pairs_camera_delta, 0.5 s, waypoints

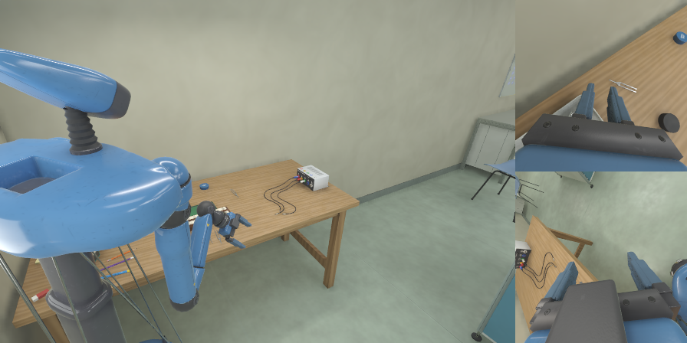R -56 280 1208, 67 56 49, -23 78 -58, 94. L -863 81 1665, 24 35 91, 94 15 -30, 26. Base. Camera 1763, 0 -90 -44

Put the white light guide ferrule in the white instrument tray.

R: position x=+1 y=+0 z=+1 rotation rx=+0.0 ry=+0.0 rz=+0.1 | L: position x=+1 y=+0 z=+1 rotation rx=+0.0 ry=+0.0 rz=+0.1 | base forward=+29 left=-17 turn_left=-2.5
